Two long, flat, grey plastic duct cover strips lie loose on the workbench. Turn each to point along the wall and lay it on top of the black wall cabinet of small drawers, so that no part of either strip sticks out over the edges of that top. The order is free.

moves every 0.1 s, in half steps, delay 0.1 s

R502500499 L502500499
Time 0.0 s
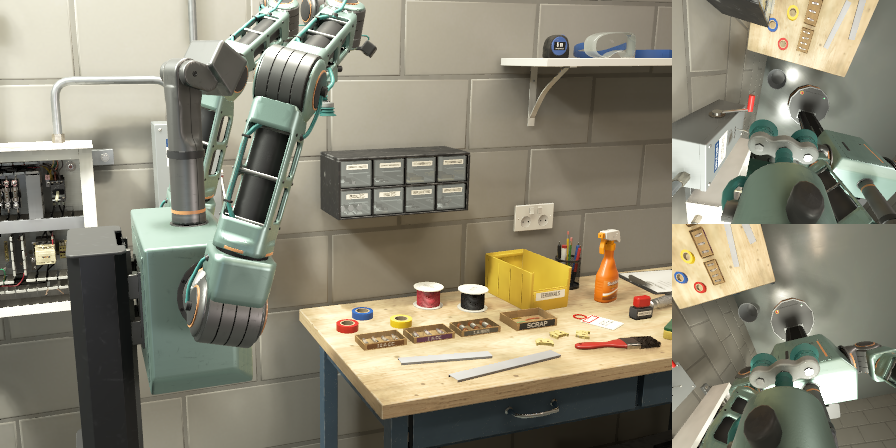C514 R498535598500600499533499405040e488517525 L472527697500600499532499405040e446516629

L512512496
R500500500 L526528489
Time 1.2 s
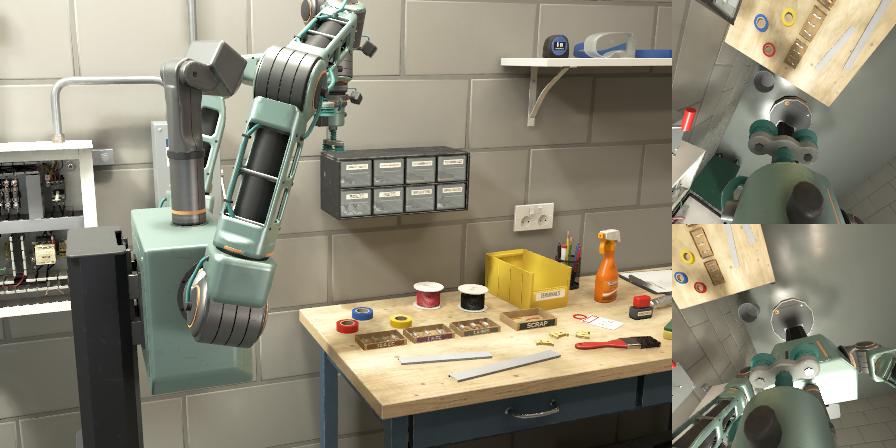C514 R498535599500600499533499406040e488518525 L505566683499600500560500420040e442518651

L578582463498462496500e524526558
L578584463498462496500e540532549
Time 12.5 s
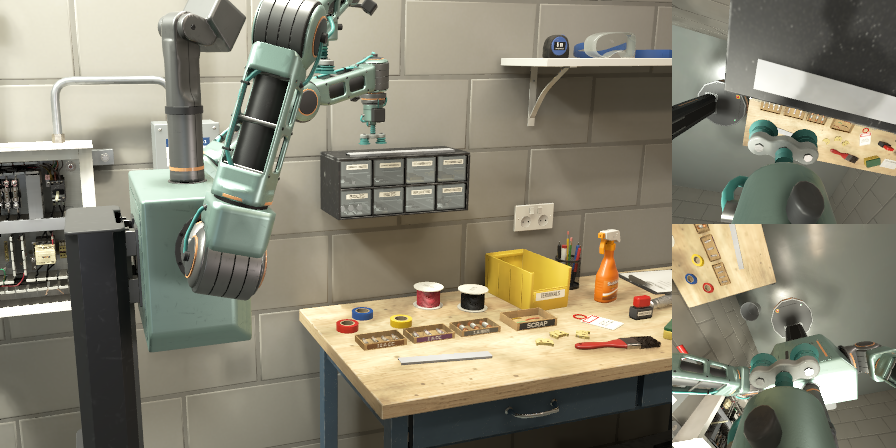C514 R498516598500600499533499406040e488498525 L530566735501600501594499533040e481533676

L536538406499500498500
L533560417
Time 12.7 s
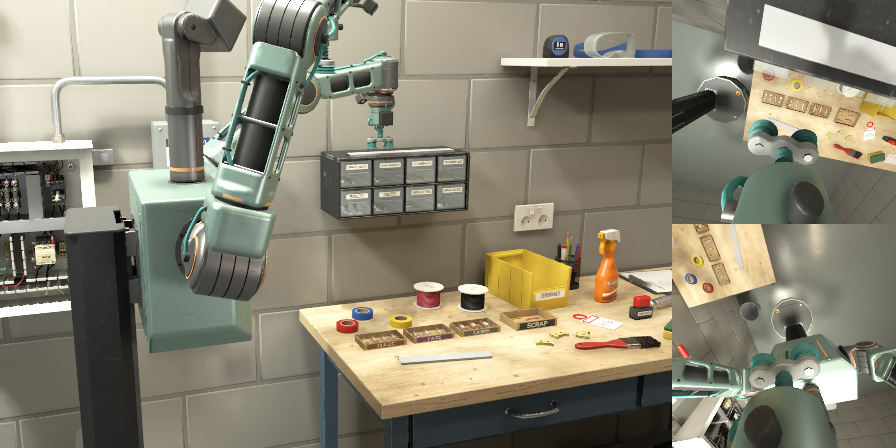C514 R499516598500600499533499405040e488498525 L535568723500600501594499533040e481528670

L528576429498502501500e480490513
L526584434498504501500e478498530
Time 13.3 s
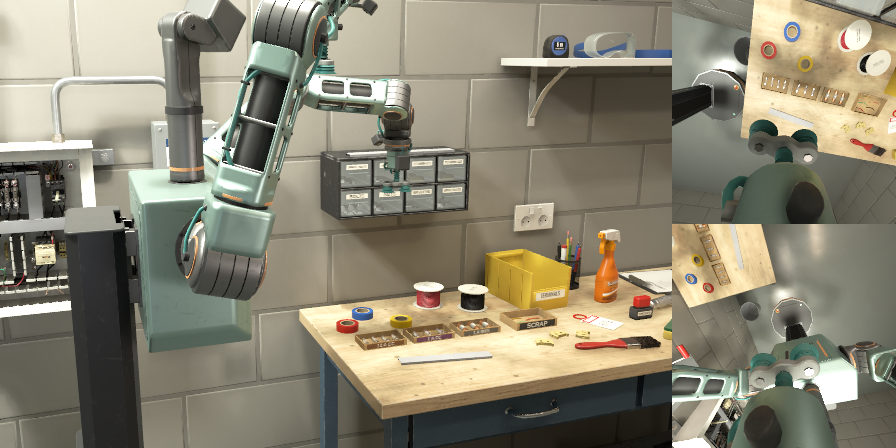C514 R499516598500600499533499405040e488498525 L543594702500600501596500529040e476527675

L519600451499504498500
L520600453499506498500
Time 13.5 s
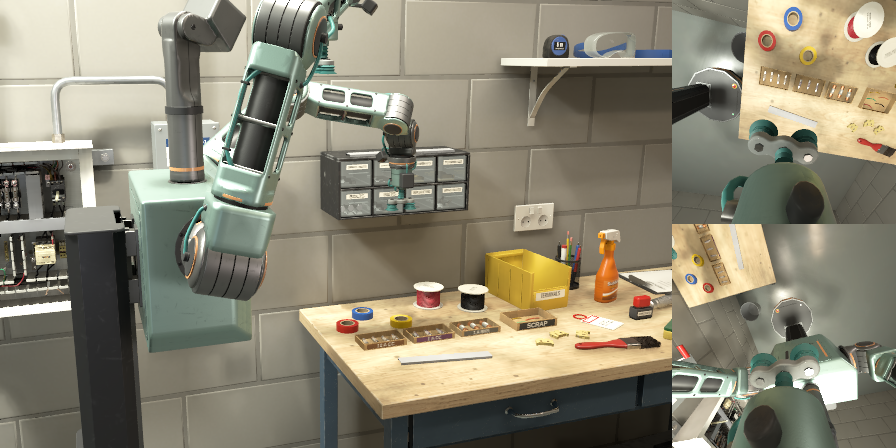C514 R499516598500600499533499405040e488498525 L546605696500600501596500528040e477531679

L520598453
L520598453498504501500
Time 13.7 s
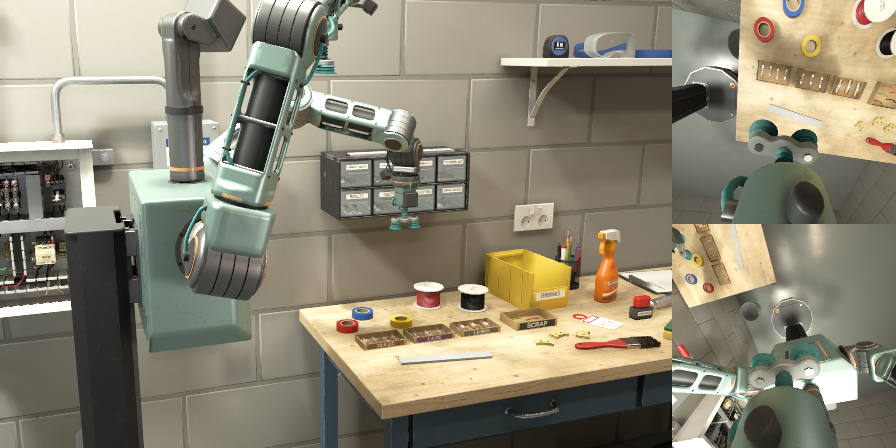C514 R498516599500600499533499405040e488498525 L548615691501600501597499526040e479535681

L519600451498506501500
L520600453499506498500
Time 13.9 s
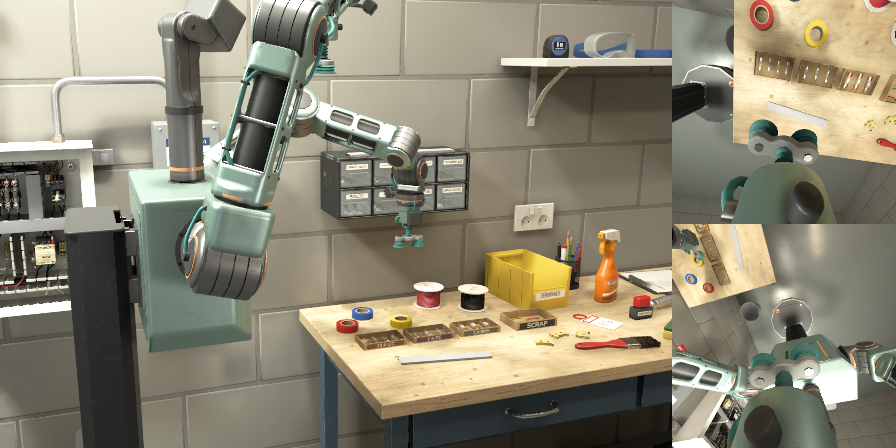C514 R498516598500600499533499406040e488498525 L550626686500600500597500524040e483540682

L518600454499504498500
L518600457499504498500
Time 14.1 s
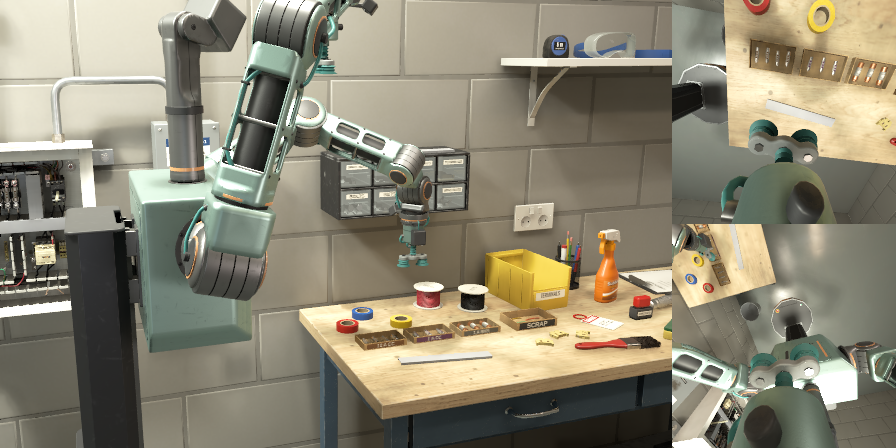C514 R499516598500600499533499405040e488498525 L552637681500600500597500522040e487546681

L517602459500506500500
L515602460500506500500
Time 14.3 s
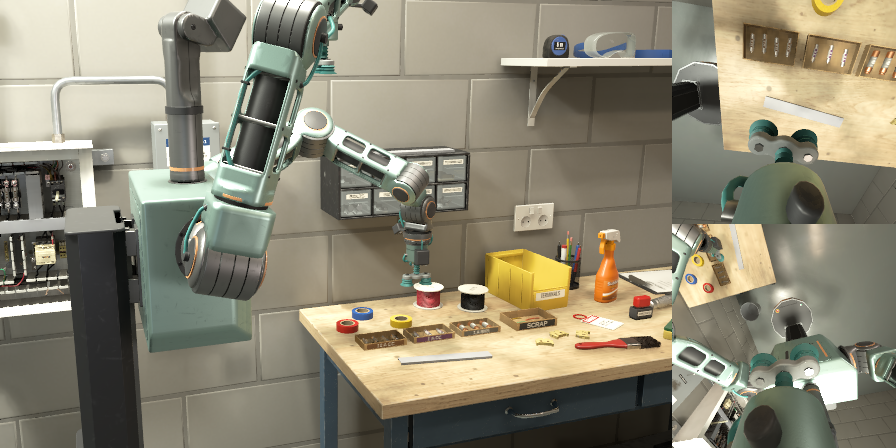C514 R498516598500600499533499406040e488498525 L554647677500600500598500521040e491552680

L513602466
L513596473501502497500
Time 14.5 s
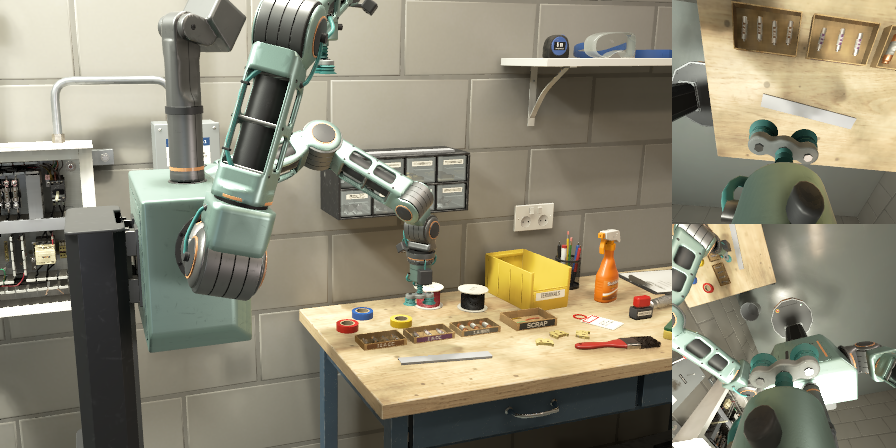C514 R499516598500600499533499406040e488498525 L556658673500600500598500519040e495559678

L508578485
L502556492499502498500
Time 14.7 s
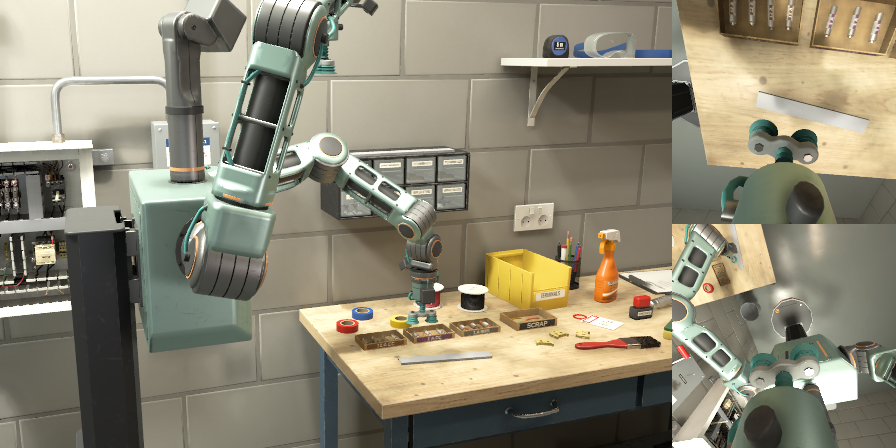C514 R499516598500600499533499405040e488498525 L557668670500600501598500518040e499566676

L499528498
hold
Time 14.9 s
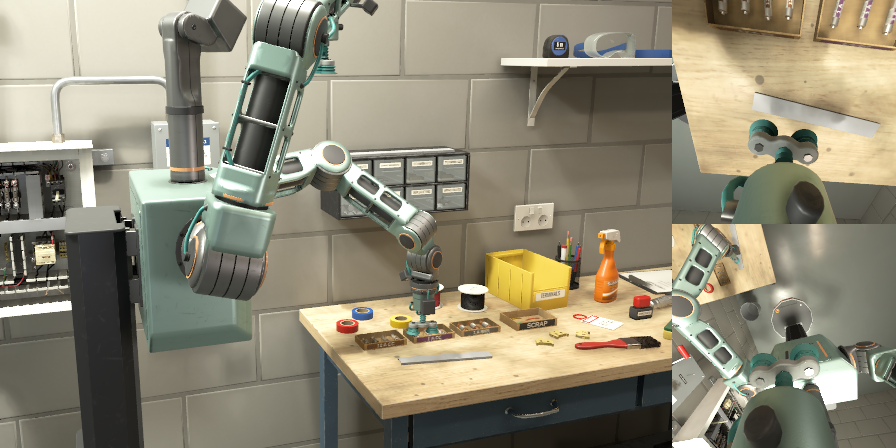C514 R499516598500600499533499405040e488498525 L557674670500600500598500518040e500571675

hold
hold
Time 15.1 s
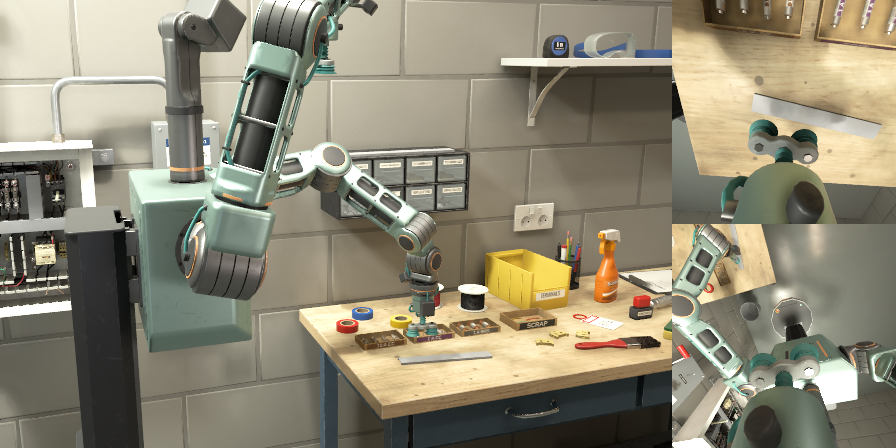C514 R499516598500600499533499406040e488498525 L557674670501600500598499518040e500572675

hold
hold
L498520501
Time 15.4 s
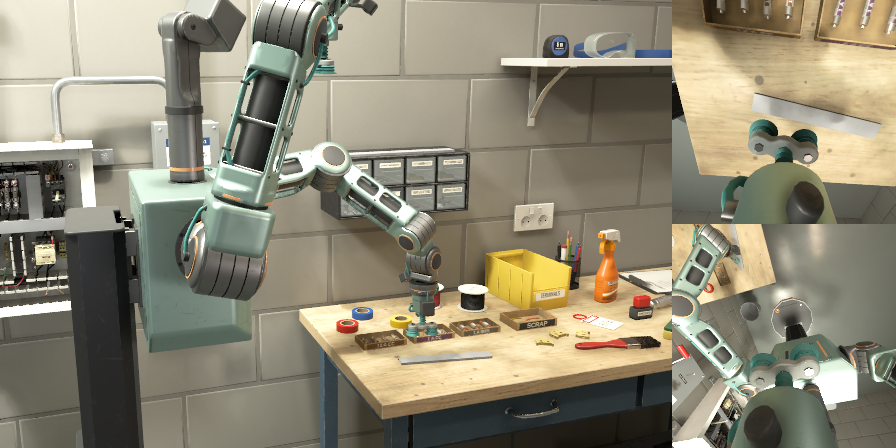C514 R499516598500600499533499406040e488498525 L557674670501600500598499518040e500572675

L497542504
L496560505
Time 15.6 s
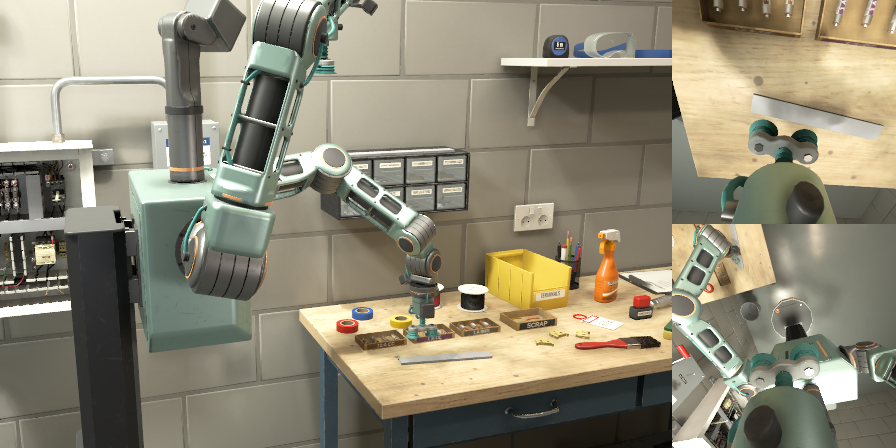C514 R498516598500600499533499405040e488498525 L557677670501600500598499518040e500573675

L496564505
L497554504
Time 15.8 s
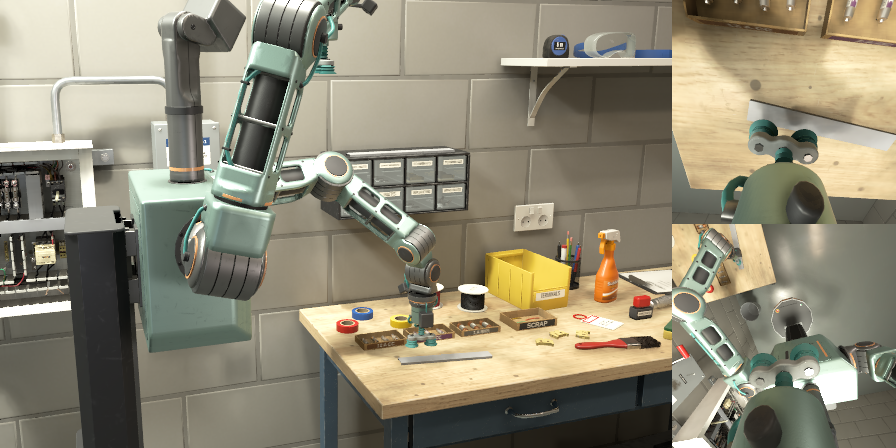C514 R498516598500600499533499405040e488498525 L557683670500600500598500518040e501577675

L499538503
L500526500
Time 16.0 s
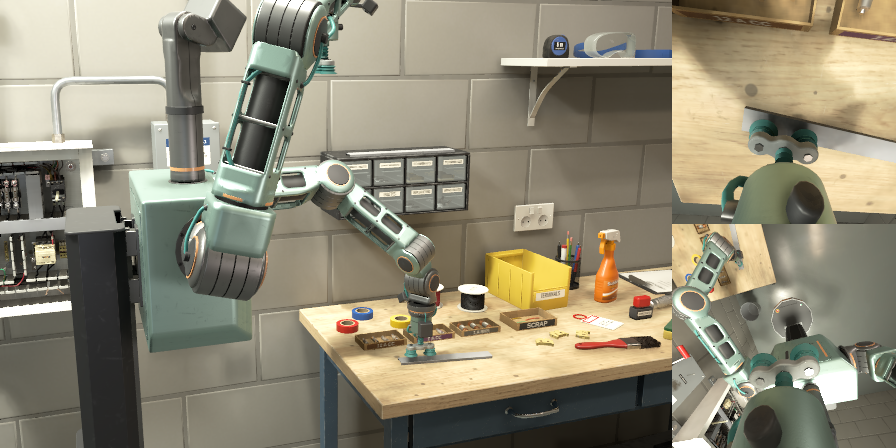C514 R499516598500600499533499405040e488498525 L557689671500600500598500518040e502582674

L499520498
hold
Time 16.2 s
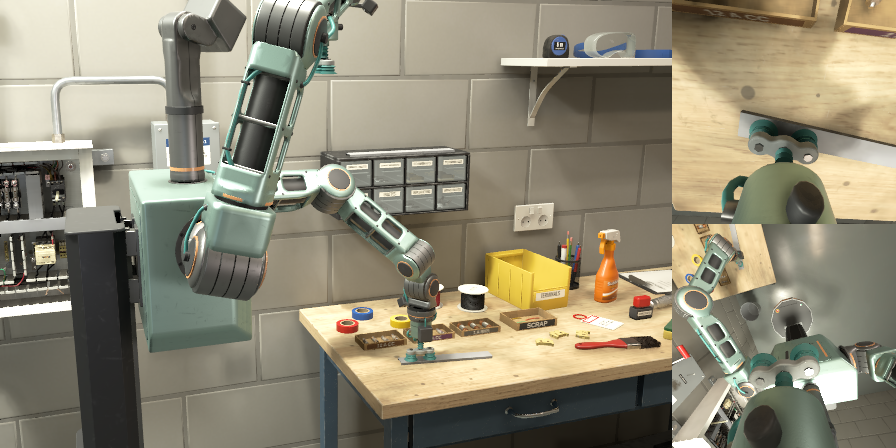C514 R499516598500600499533499405040e488498525 L556691671500600500598500518040e502584673

hold
L500502500500500500460
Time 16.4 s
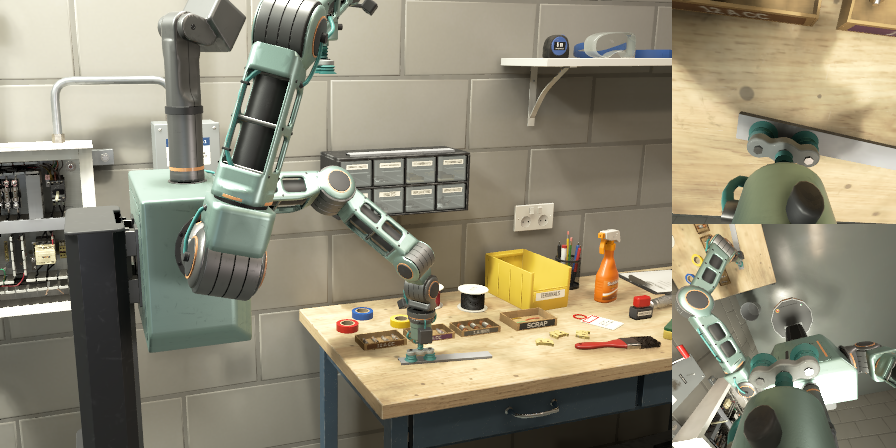C514 R498516598500600499533499406040e488498525 L556692671501600500598499518040e502585673

hold
hold
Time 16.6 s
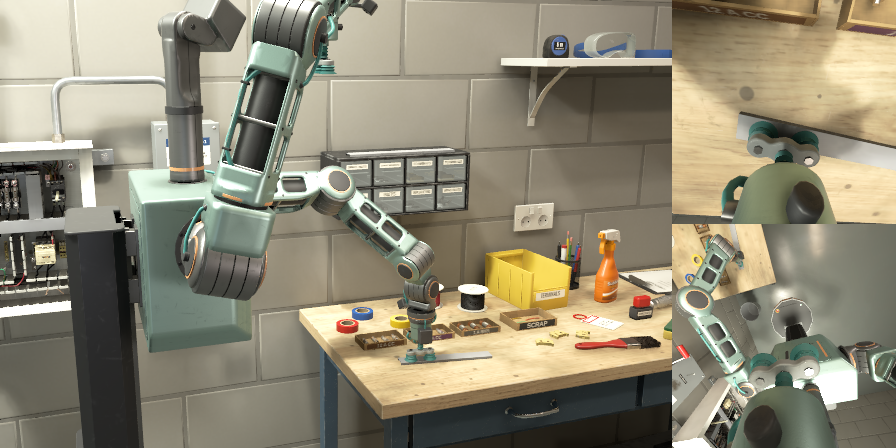C514 R498516598500600499533499405040e488498525 L556692671501600500598499518040e502585673

hold
hold
